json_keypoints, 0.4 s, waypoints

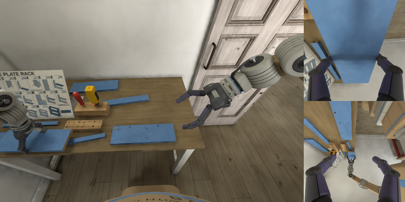R 350 -118 319, -1 71 -71, -100 -1 0, 94, tips 0 -56 146, 0 55 146. L 379 574 83, 1 31 -95, -100 1 0, 103, tips 0 61 146, 0 -58 146. Base. Camera 96 0 670, 66 -2 -75, -4 -100 0
{"right": {"points": [350.9, -203.4, 403.6, 407.1, -117.8, 319.0, 293.1, -118.8, 319.1], "thumb": [0.0, -55.5, 145.7], "index": [0.0, 55.1, 146.1]}, "left": {"points": [378.5, 536.6, 197.4, 317.9, 574.7, 83.2, 440.4, 573.1, 83.4], "thumb": [0.0, 61.0, 146.3], "index": [0.0, -58.1, 146.2]}, "base": [0.0, 0.0, 0.000]}

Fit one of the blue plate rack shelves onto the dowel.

{"right": {"points": [349.9, -204.8, 403.5, 406.3, -119.1, 319.1, 292.1, -120.0, 319.1]}, "left": {"points": [393.8, 475.7, 277.1, 341.9, 455.8, 157.9, 449.3, 455.5, 159.6], "thumb": [0.0, 15.3, 141.7], "index": [0.0, 9.9, 128.2]}, "base": [-0.2, -0.3, 0.000]}
